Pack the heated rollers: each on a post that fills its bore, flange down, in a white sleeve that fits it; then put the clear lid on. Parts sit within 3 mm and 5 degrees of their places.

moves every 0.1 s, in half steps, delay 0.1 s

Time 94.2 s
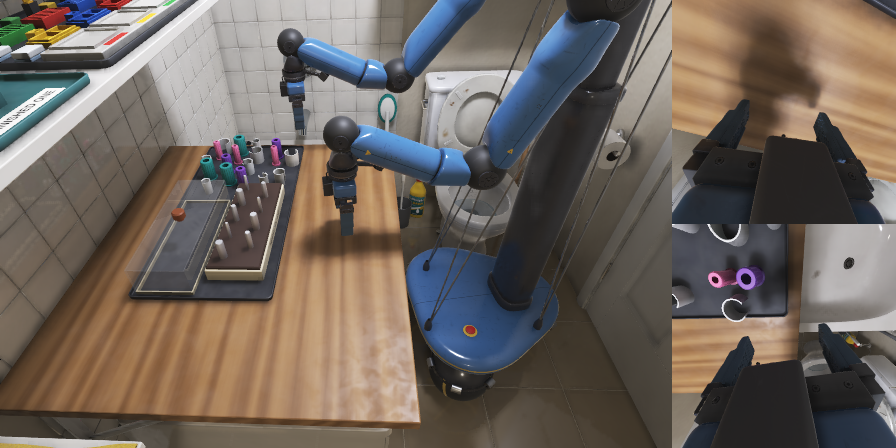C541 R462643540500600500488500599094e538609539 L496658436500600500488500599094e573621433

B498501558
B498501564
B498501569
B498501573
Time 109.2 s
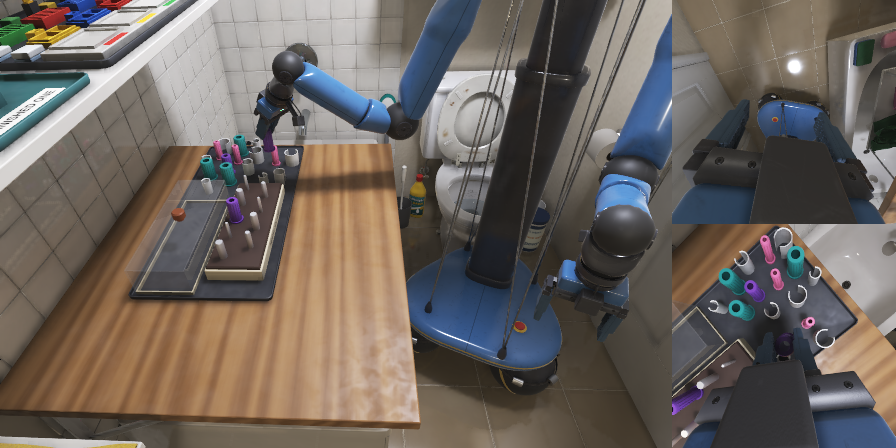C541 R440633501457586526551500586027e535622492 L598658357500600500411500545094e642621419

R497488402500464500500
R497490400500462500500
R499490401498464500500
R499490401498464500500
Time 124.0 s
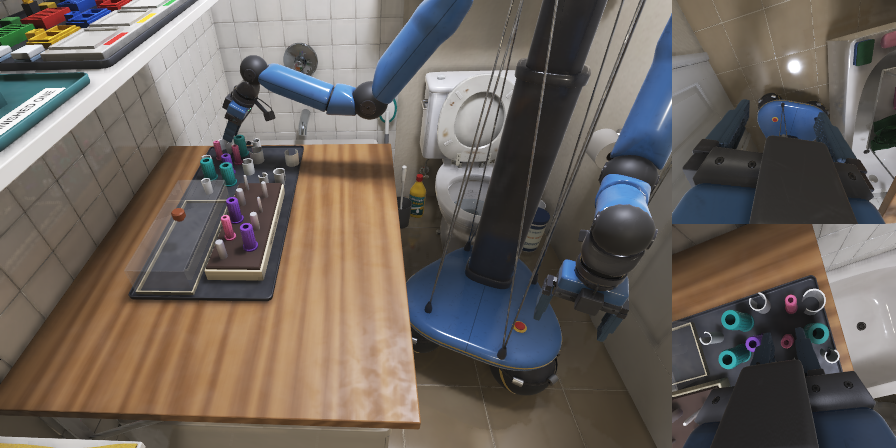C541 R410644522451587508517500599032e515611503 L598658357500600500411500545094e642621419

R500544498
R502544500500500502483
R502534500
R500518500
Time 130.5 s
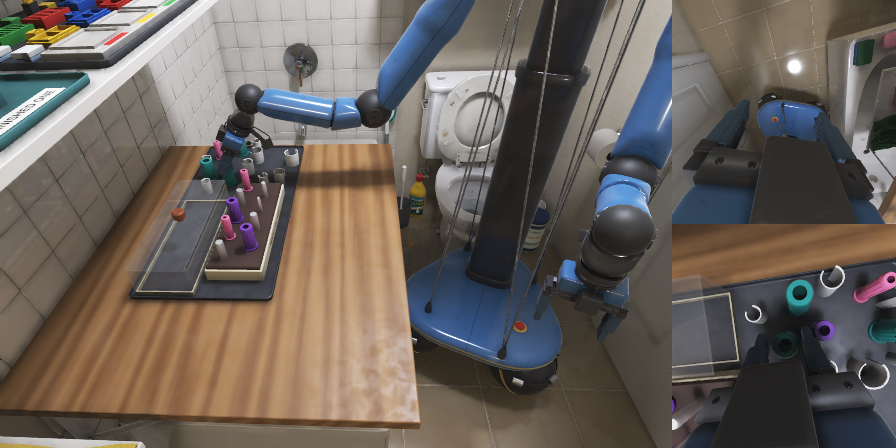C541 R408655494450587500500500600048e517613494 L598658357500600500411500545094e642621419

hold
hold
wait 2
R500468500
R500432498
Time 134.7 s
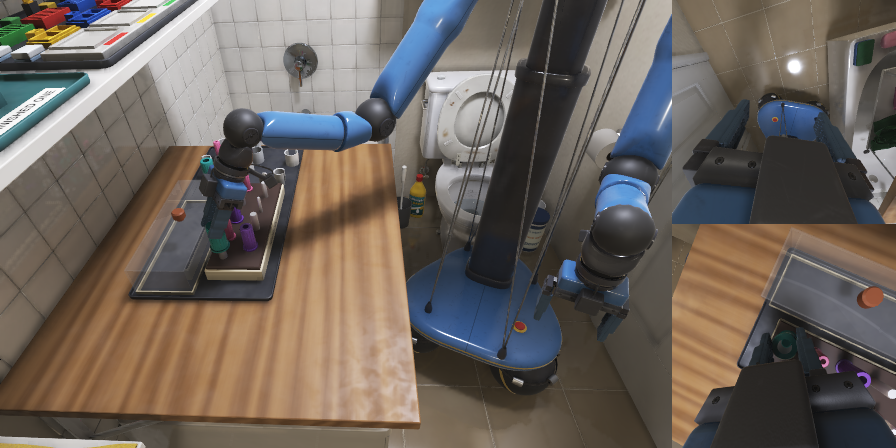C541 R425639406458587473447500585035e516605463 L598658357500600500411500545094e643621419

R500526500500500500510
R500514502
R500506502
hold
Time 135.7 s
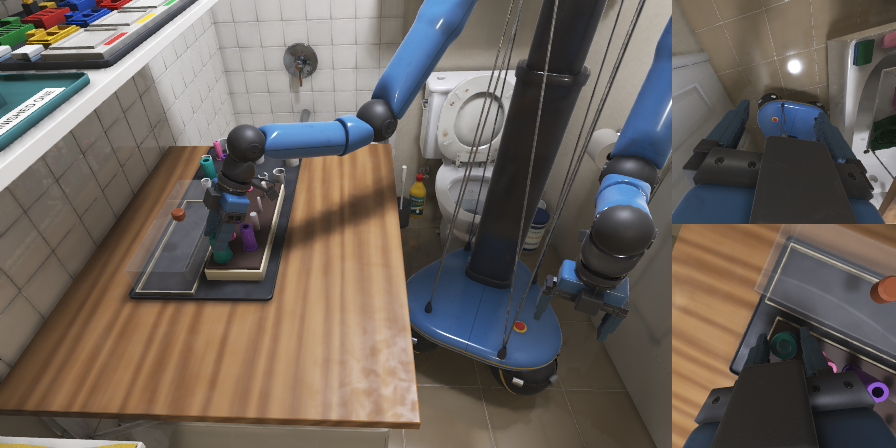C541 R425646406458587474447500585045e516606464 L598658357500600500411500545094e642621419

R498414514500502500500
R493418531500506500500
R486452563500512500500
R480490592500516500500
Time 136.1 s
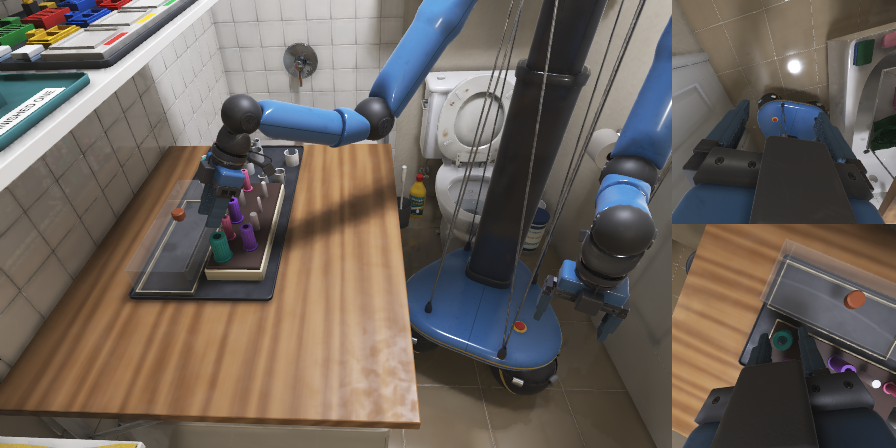C541 R424629409457587474448500586040e514604463 L598658357500600500411500545094e642621419

R478512606500518500500
R477518608500520500500
R478518606500520500500
R480516604500520500500
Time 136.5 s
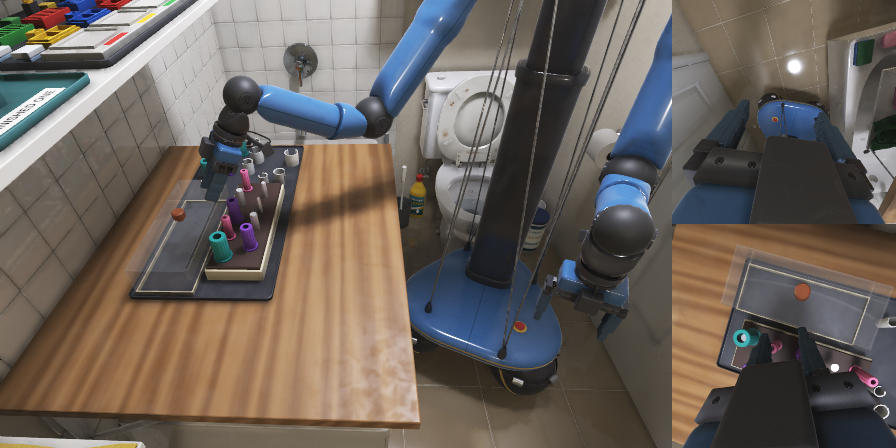C541 R420629431454587480460500592040e515608472 L598658357500600500411500545094e642621419

R480516604500520500500
R478516604500520500500
R480516604500518500500
R480516606502518500500
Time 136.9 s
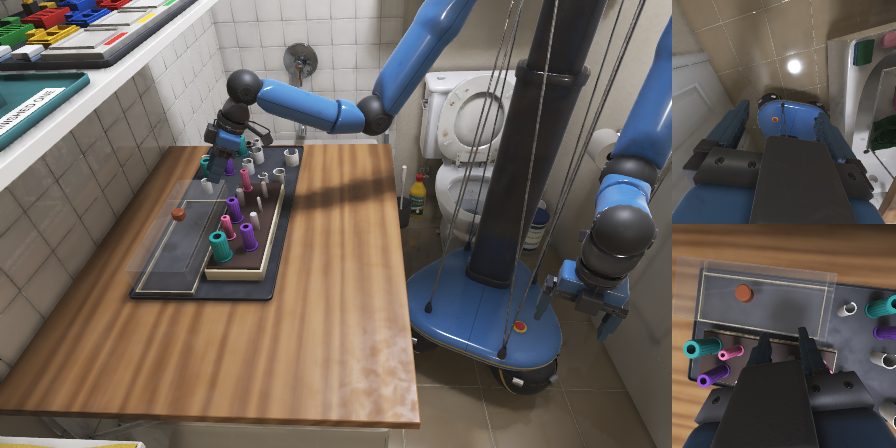C541 R415633454452586487475501597040e516611481 L598658357500600500411500545094e643621419

R480516606502520500500
R480516604500520500500
R480516604500520500500
R480516604500520500500
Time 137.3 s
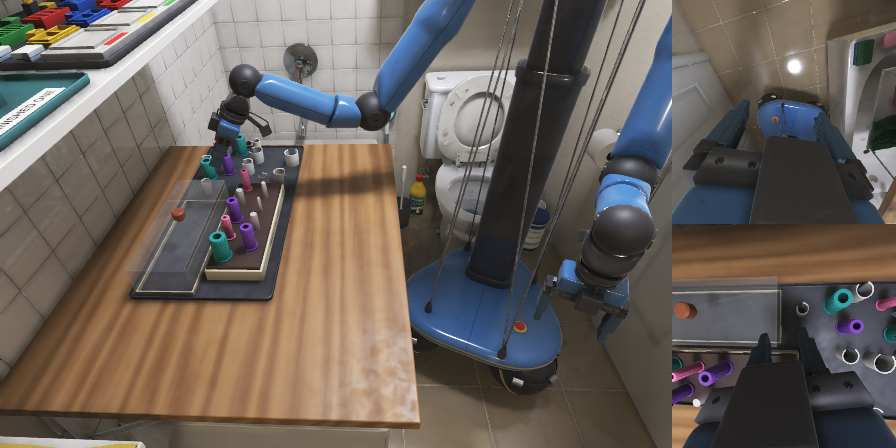C541 R411637477450587494489500599040e516612489 L598658357500600500411500545094e643621419

R480516604500520500500
R481514600502518500500
R484516578502514500500
R490520553500510500500
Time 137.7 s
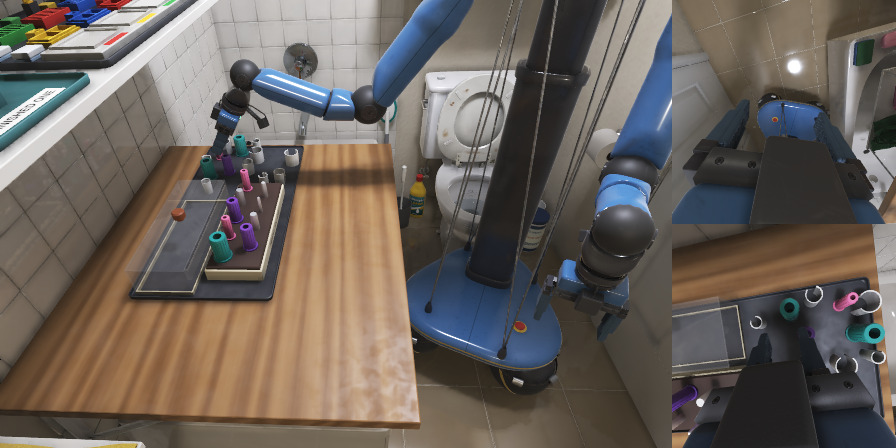C541 R407640500450587502503500600040e513611496 L598658357500600500411500545094e643621419

R496516528
R499508508
R500502500
hold
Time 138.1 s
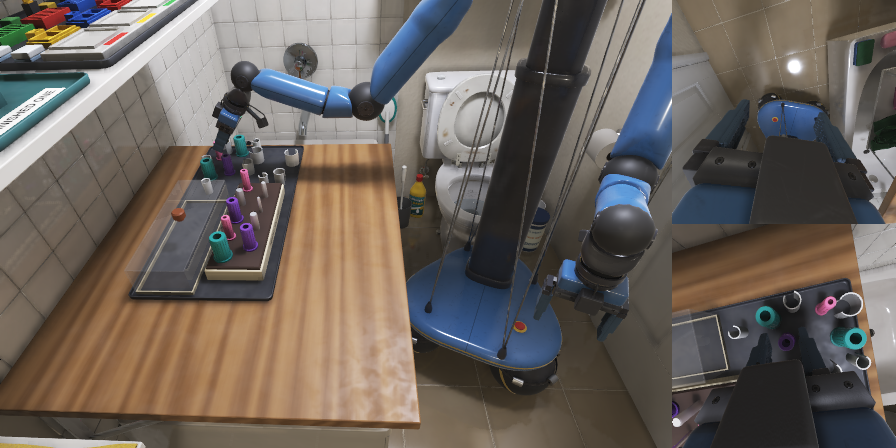C541 R405644508450587504508500600040e513610499 L598658357500600500411500545094e643621419

hold
R502518498
R502536498
R502546498
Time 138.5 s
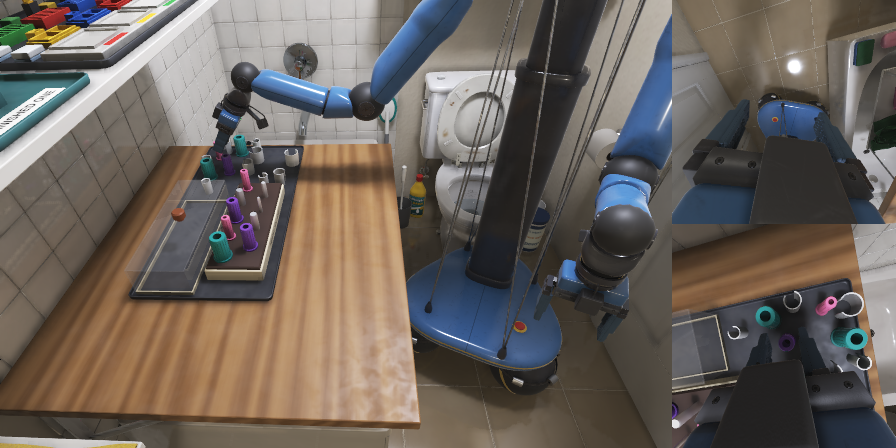C541 R405645508450587504508500600040e513610499 L598658357500600500411500545094e642621419

R500544498500502500483
R500534500
R500518500
hold
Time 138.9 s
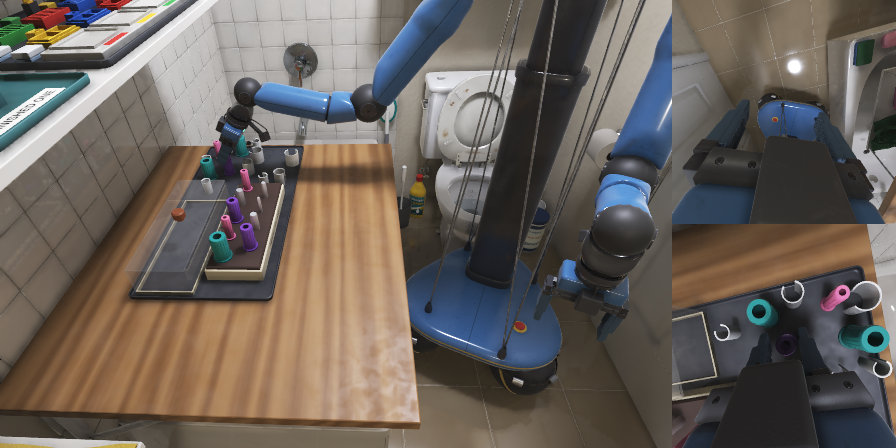C541 R405655507450587504509500600040e514611498 L598658357500600500411500545094e642621419

R502500500
hold
hold
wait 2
R502464498
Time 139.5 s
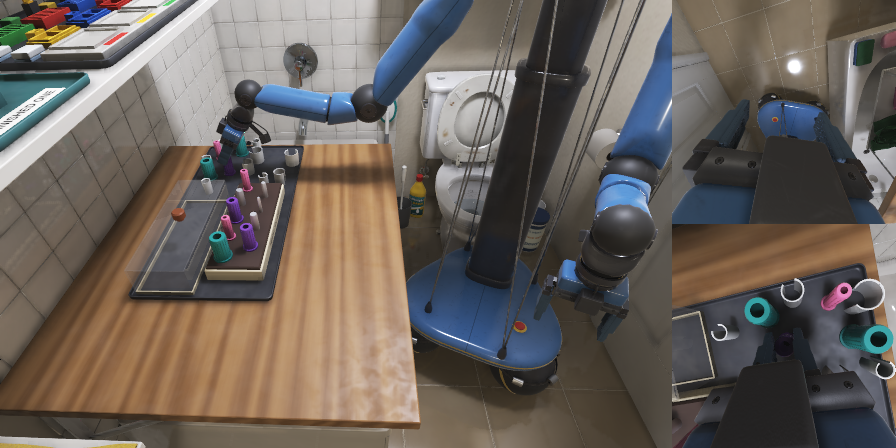C541 R406656507450587504509500600027e514611498 L598658357500600500411500545094e642621419

R505428493500498500500
R517412478500494500500
R530410462500492500500
R545426442500488500500
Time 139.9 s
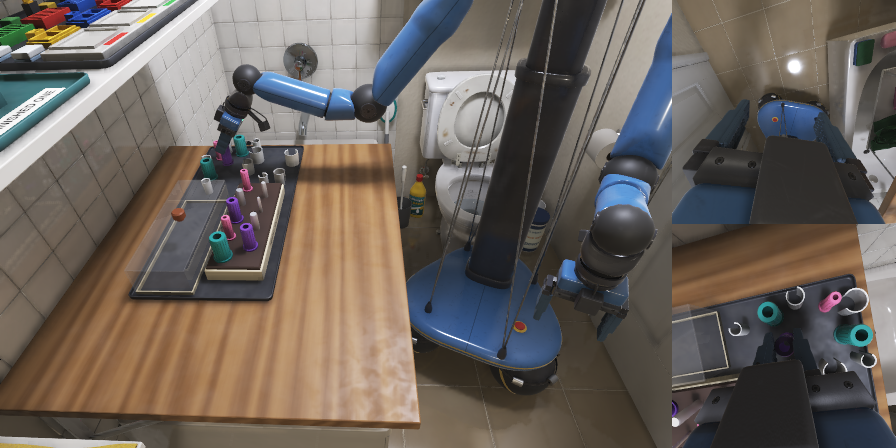C541 R407643505450587503507500600027e514611498 L598658357500600500411500545094e642621419

R558446426500484500500
R566462415500482498500
R568468413500482498500
R570472414500480500500
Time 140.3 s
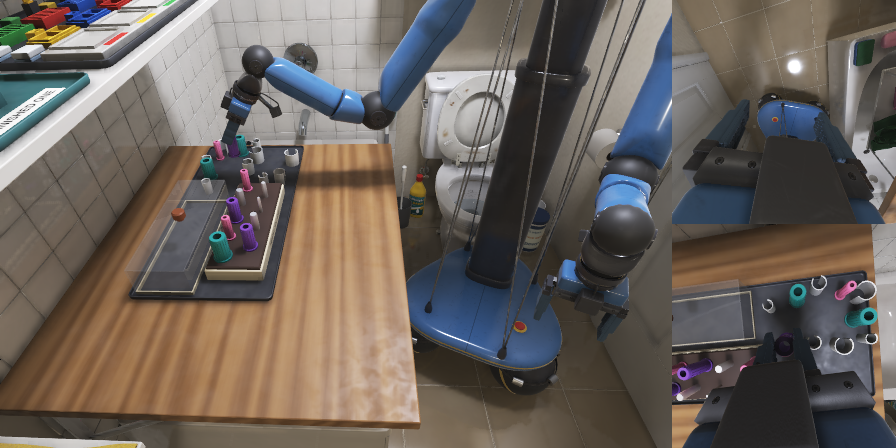C541 R419630490450586498496500600027e520615493 L598658357500600500411500545094e642621419

R570474414498480500500
R570480412498480498500
R566490415500482498500
R548514439500486500500
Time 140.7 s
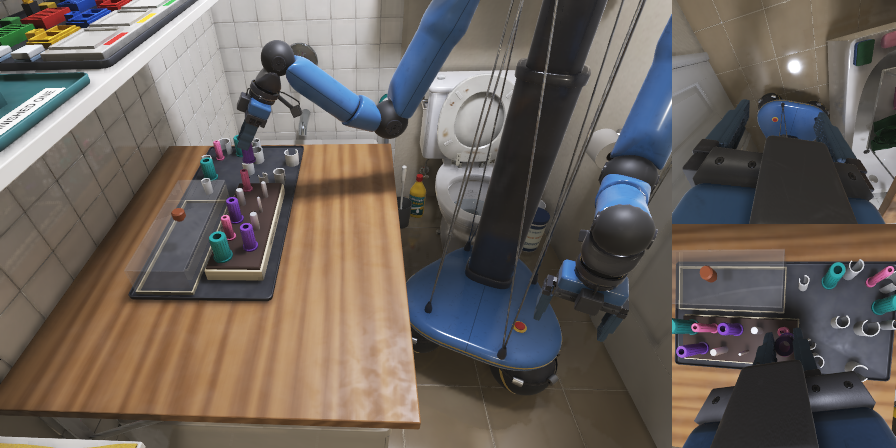C541 R434624471451587491481500598027e528618488 L598658357500600500411500545094e642621419

R530536464
R513532484498496500500
R503516494
R500506500
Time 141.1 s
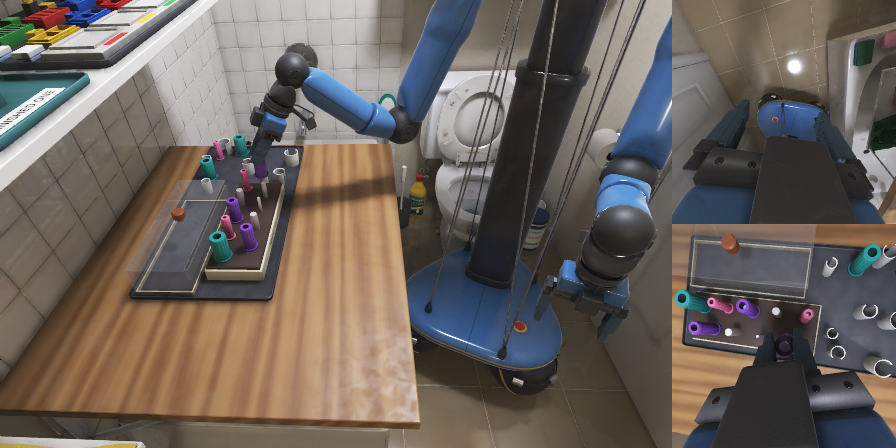C541 R441629461452587487475500597027e535621486 L598658357500600500411500545094e642621419

hold
hold
hold
R502514502
R502528502
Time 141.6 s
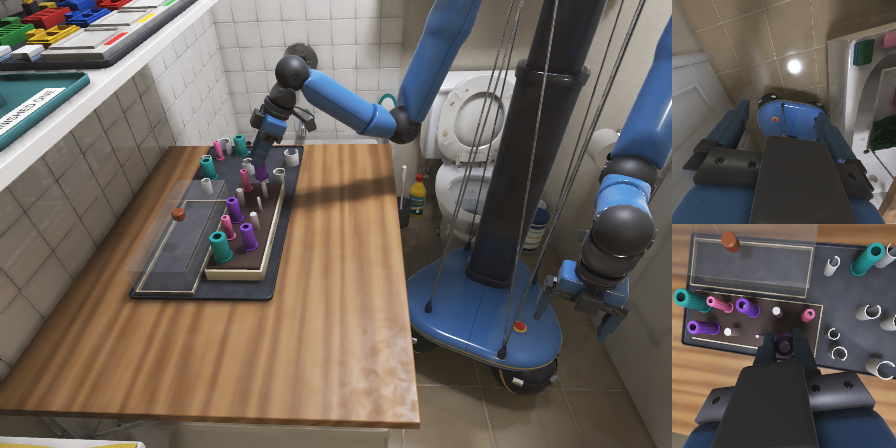C541 R441629461452587487474500597027e535621486 L598658357500600500411500545094e642621419

R500534502
R500534500
R500542500
R500546500
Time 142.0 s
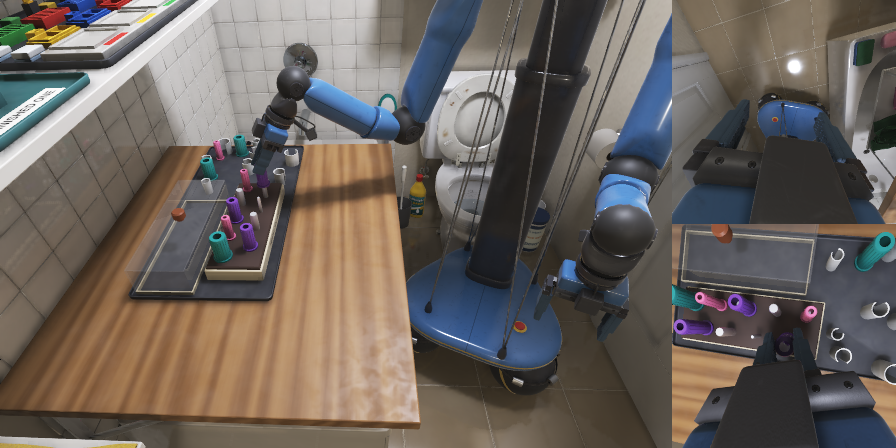C541 R441637462452587487474500597027e538622487 L598658357500600500411500545094e642621419

R502538502
R502526500500500500510
R500514500
R500504500
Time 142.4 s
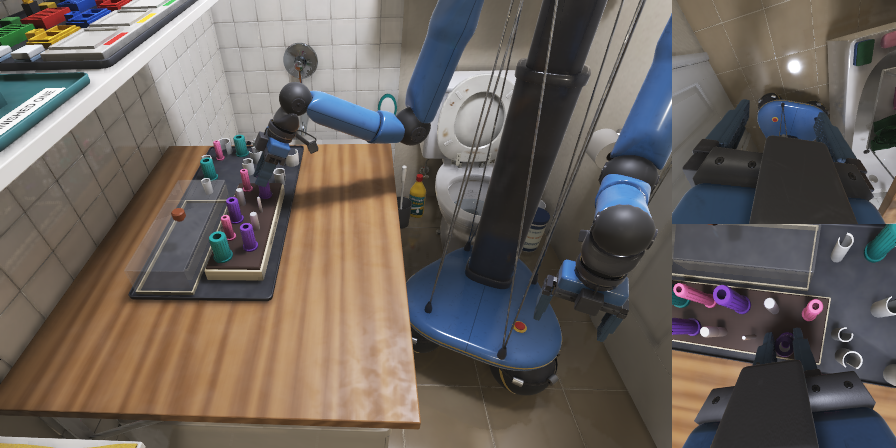C541 R441645461452587487474501597027e542624488 L598658357500600500411500545094e642621419

hold
R500500500
hold
hold
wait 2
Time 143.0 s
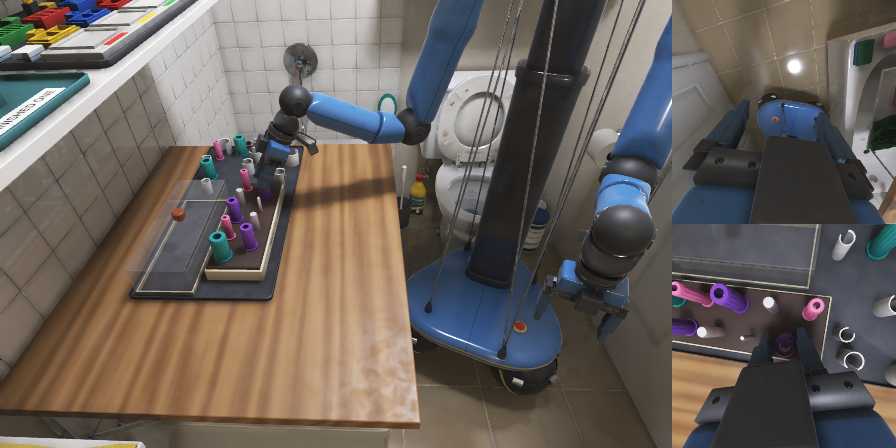C541 R441646461452587487474500597037e542624488 L598658357500600500411500545094e642621419

R500466502
R499434504502500500511
R494416513502504500500
R487420530500508500500
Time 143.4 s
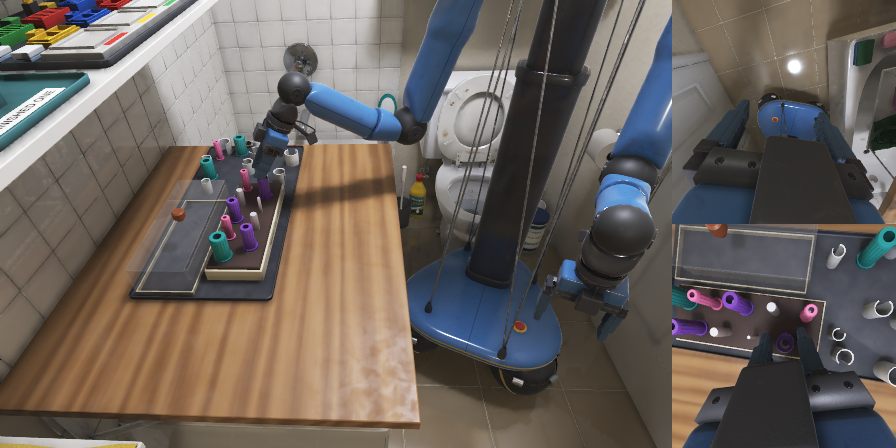C541 R441636462452587488475500597037e539623488 L598658357500600500411500545094e642621419

R474454561500512500500
R462496587500516500500
R457516599500520500500
R456520601500520500500
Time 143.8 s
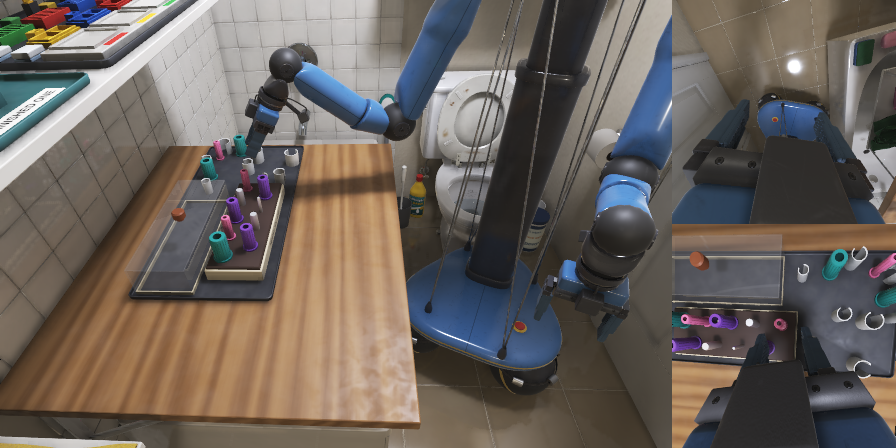C541 R435629477450587493485500599048e532620489 L598658357500600500411500545094e643621419

R458520599500520500500
R459520597500520500500
R459520597500520500500
R458520599502520500500
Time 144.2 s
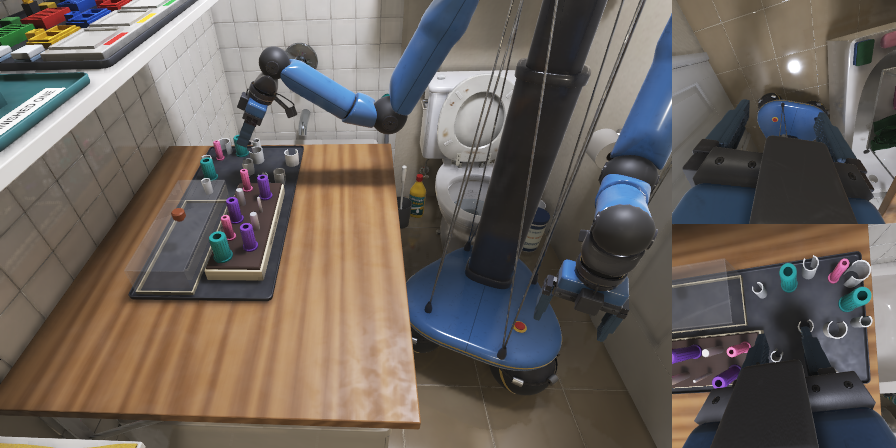C541 R426634499450587500500500600048e527618495 L598658357500600500411500545094e642621419

R458520599502520500500
R459520597500520502500
R459520597500522502500
R461520593502520500500
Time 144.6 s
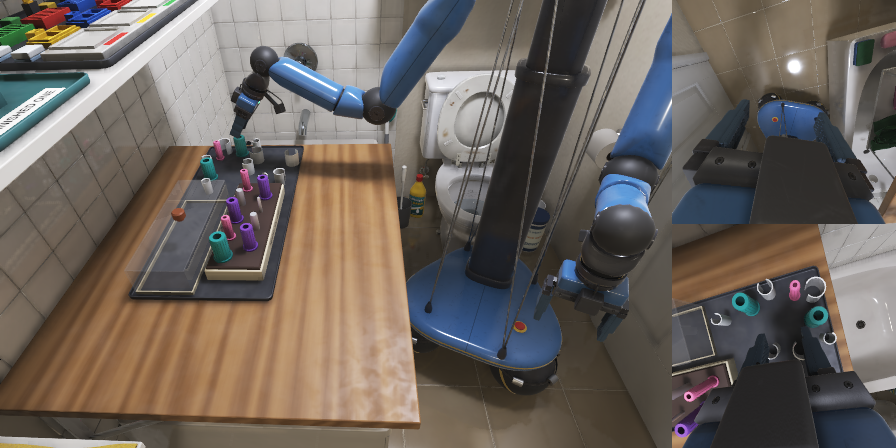C541 R417639521451587507515501599048e521615502 L598658357500600500411500545094e643621419

R468520574502516500500
R478520551500510500500
R490516525500506500500
R497510506
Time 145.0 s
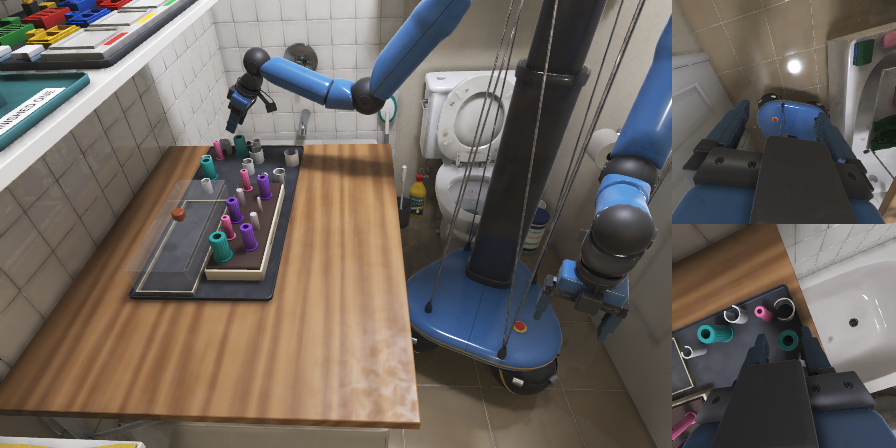C541 R411643536452587512525500597048e514610508 L598658357500600500411500545094e643621419

hold
hold
hold
hold
R500516500
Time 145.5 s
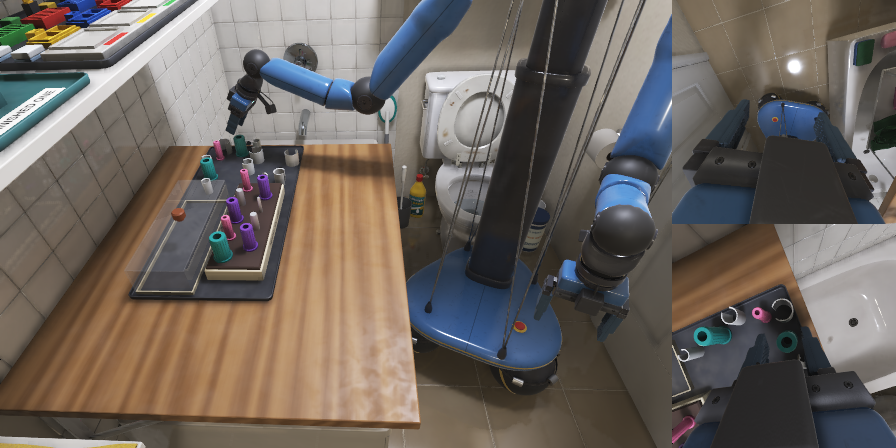C541 R410644536452587513526500597048e514610508 L598658357500600500411500545094e643621419

R500536498
R500546498
R500546500500500500484
R502534500
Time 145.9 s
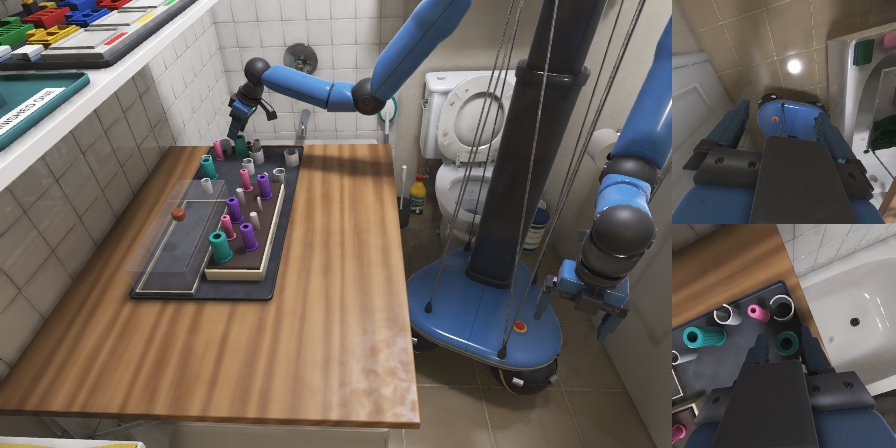C541 R410650535452587513526500597048e515611508 L598658357500600500411500545094e642621419

R502516500
R500504500
hold
hold
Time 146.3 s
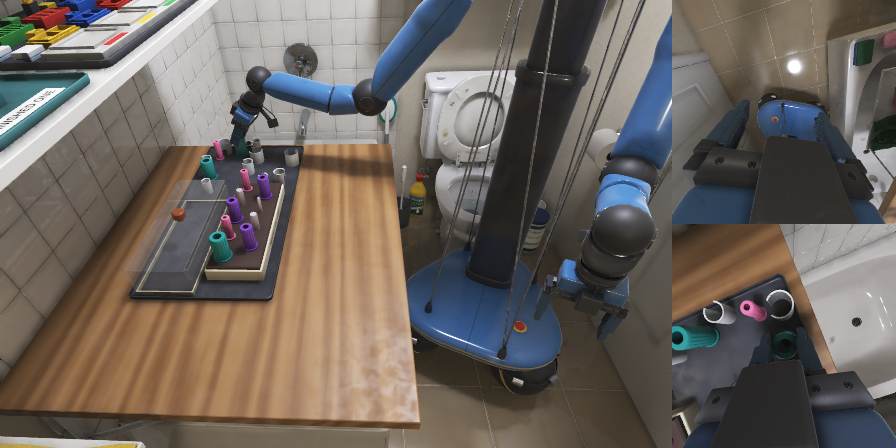C541 R410655535452587513526500597035e516611507 L598658357500600500411500545094e642621419

hold
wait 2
R503468496500498500500
R504436488
R505420464500494502500
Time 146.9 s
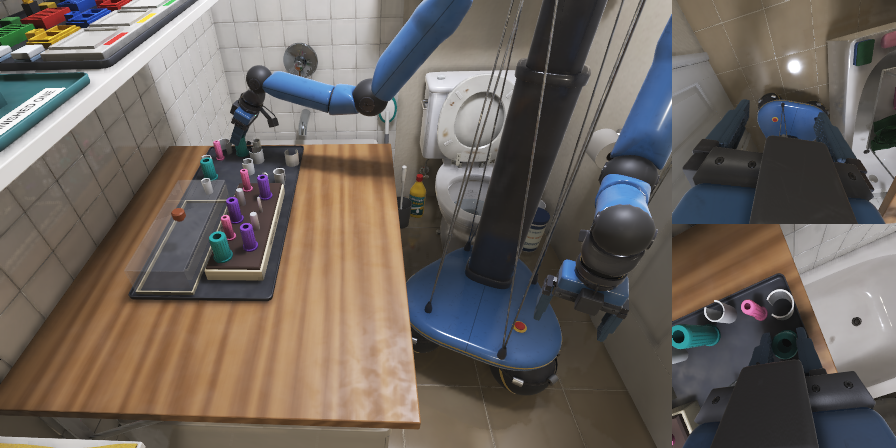C541 R411653535452587513526500597035e516611507 L598658357500600500411500545094e643621419

R511422439500488500500
R519440418500484500500
R521458404500480500500
R522470396500480500500
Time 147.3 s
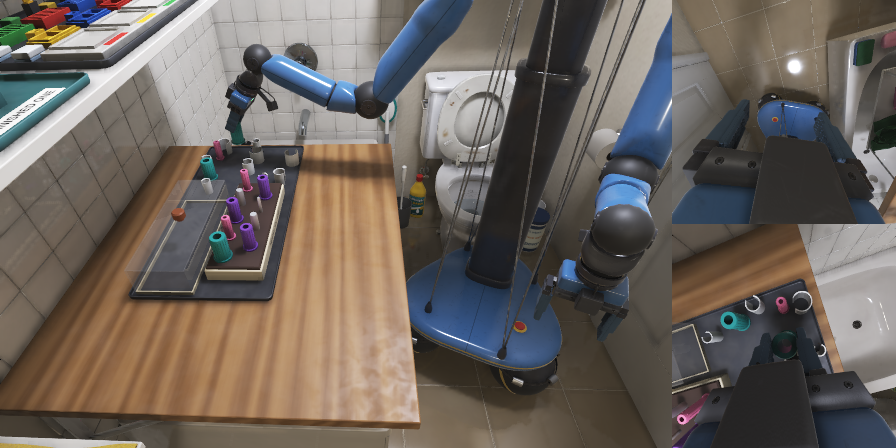C541 R413637523450586509518500598035e516612504 L598658357500600500411500545094e642621419

R520474394500480500500
R520476394500480500500
R522476396500480500500
R522474396500480500500
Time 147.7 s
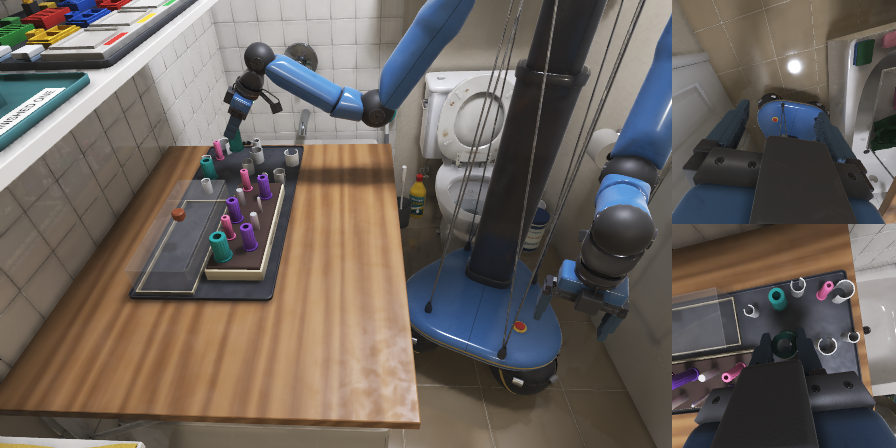C541 R417631500450586502502500600035e519614496 L598658357500600500411500545094e642621419

R522474394500478500500
R524476394498478498500
R524478396498480498500
R522482396500480500500
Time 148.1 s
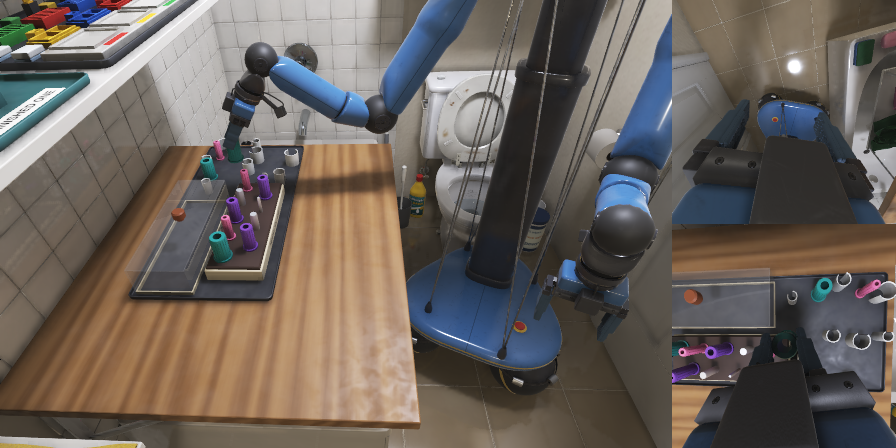C541 R422625476450587494486500599035e520615489 L598658357500600500411500545094e642621419

R521494400500480500500
R515516429500486500500
R508534461498492500500
R504530486
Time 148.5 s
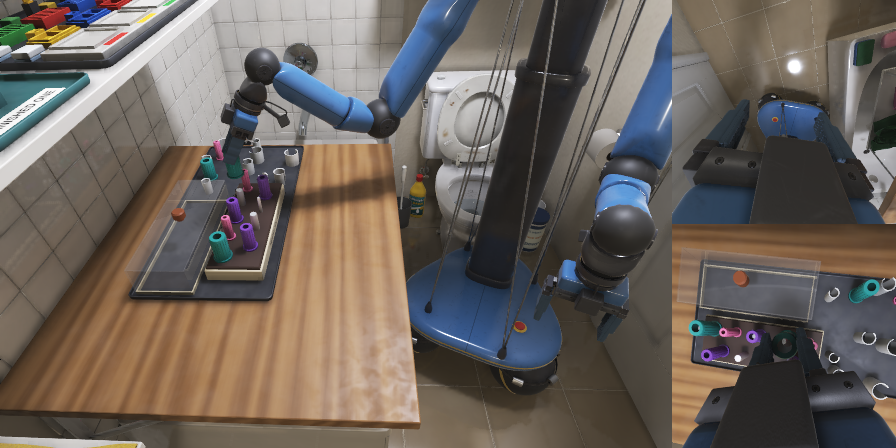C541 R427625456452587487473499596035e521615482 L598658357500600500411500545094e642621419

R502516498
hold
hold
hold
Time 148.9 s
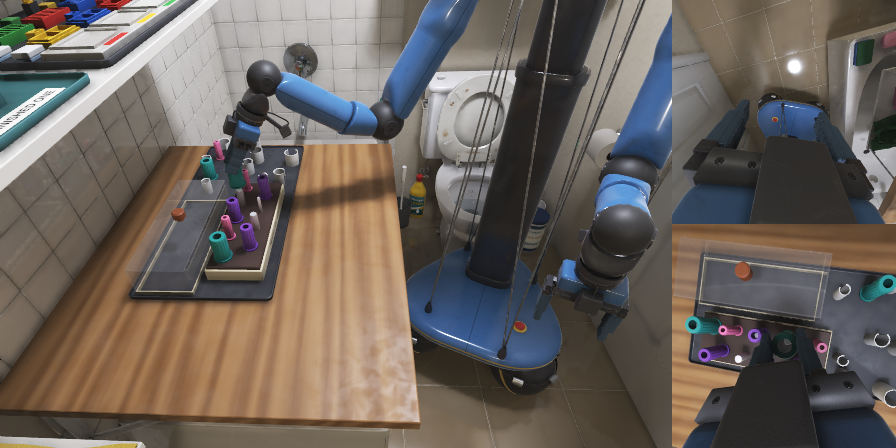C541 R427629454452587486472500596035e523616482 L598658357500600500411500545094e642621419

R500512500
R500526502
R500532502
R500534500
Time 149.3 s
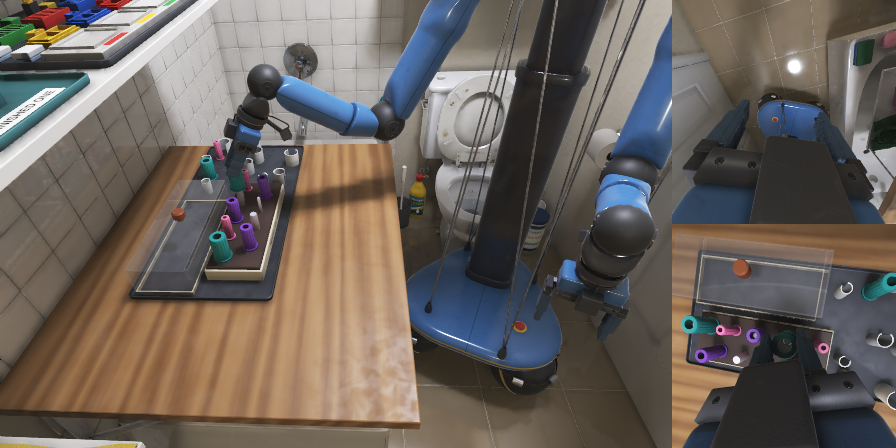C541 R427632454452587486472500596035e524616482 L598658357500600500411500545094e643621419

R500542500
R500546500
R500538500
R502526500500500500510
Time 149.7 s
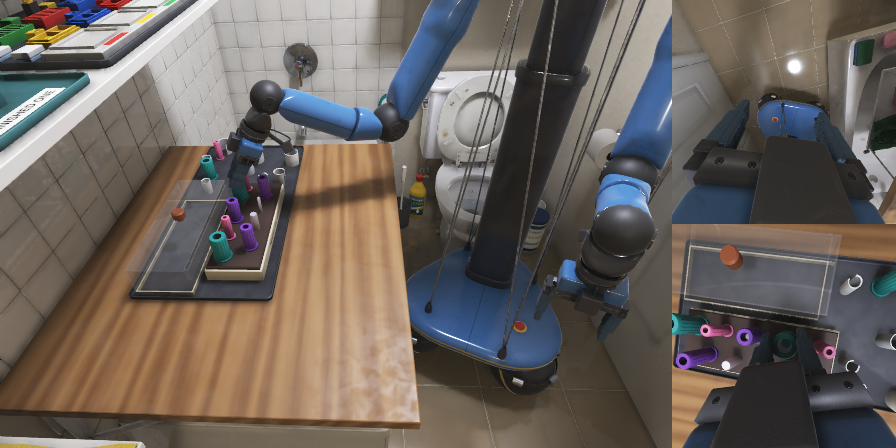C541 R427641454452587486472500596035e527618483 L598658357500600500411500545094e642621419

R502514500
R500506500
hold
hold
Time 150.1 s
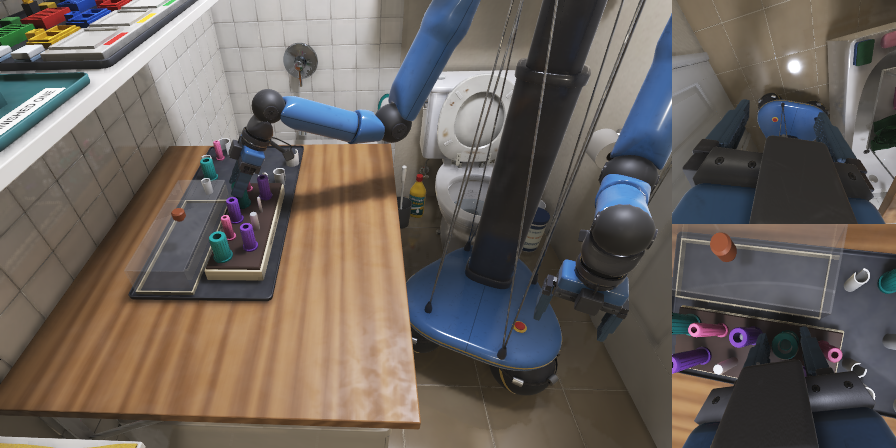C541 R427645454452587486472500596045e528618484 L598658357500600500411500545094e642621419

hold
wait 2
R500466500
R497436504500500500503
R484432524500504500500
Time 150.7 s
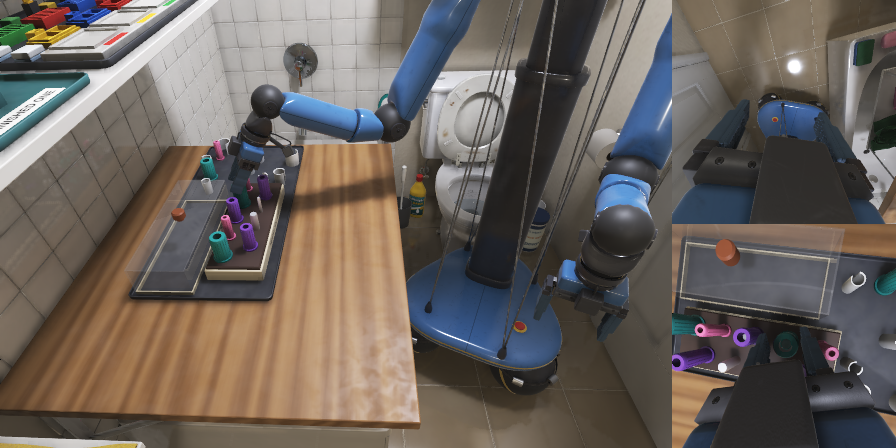C541 R427640454452587486472500596045e528618483 L598658357500600500411500545094e642621419

R467444545500510500500
R450476565500514500500
R439508580500516500500
R436520585500516500500
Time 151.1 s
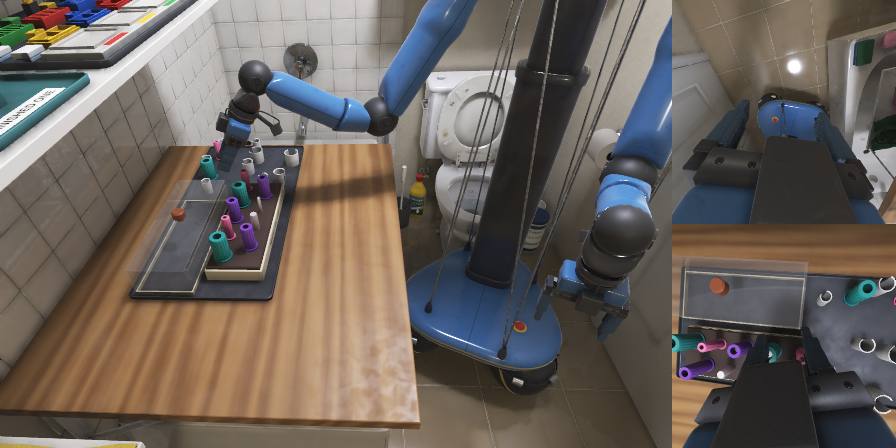C541 R419632465451587490480500598048e520614485 L598658357500600500411500545094e643621419

R437522583502516500500
R439522584502516502500
R439520584500518502500
R439520584500518500500
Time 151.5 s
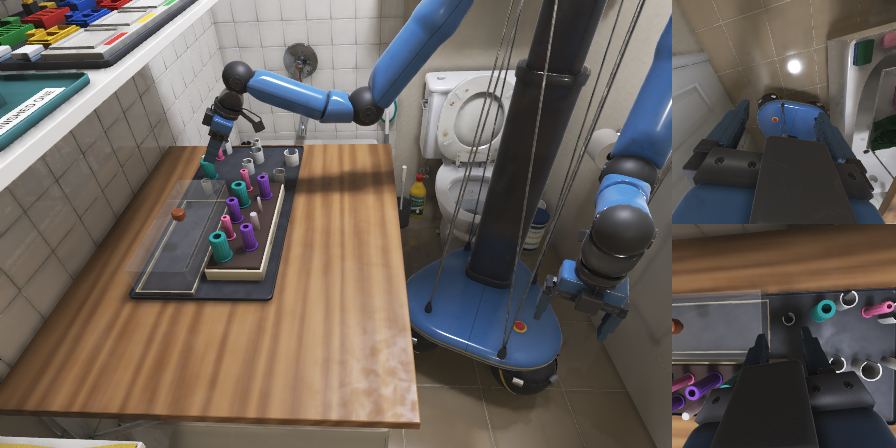C541 R405637484450587496492500600048e512609490 L598658357500600500411500545094e643621419

R439520582502516500500
R452522565502512502500
R469522544500508502500
R485516520
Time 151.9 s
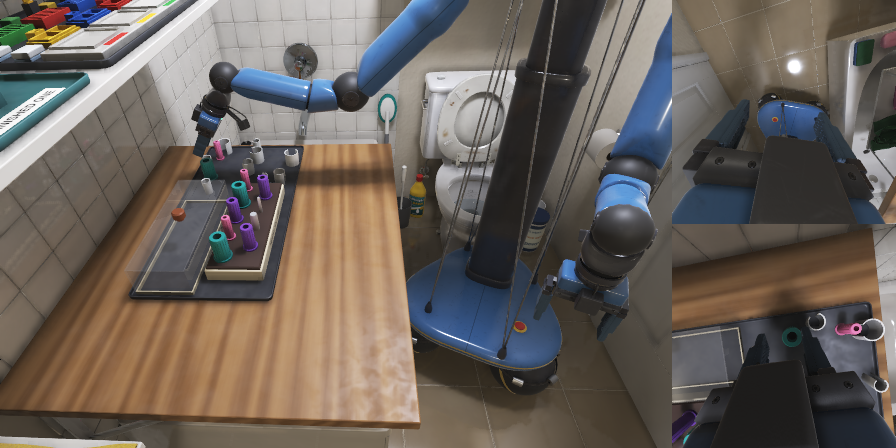C541 R393642500450587501502500600048e502602496 L598658357500600500411500545094e643621419

R495508503500502500500
hold
R500500500
hold
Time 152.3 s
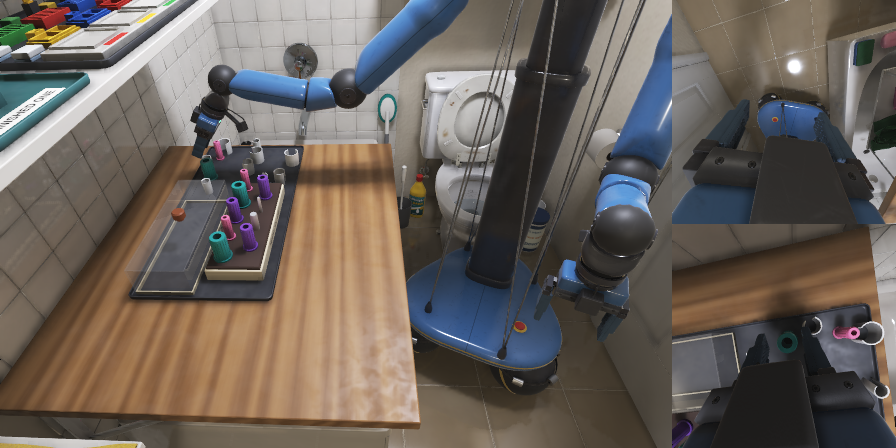C541 R392644501450587502504500600048e501600497 L598658357500600500411500545094e643621419

hold
R502518500
R502536500
R502546500
R500546500500500500484
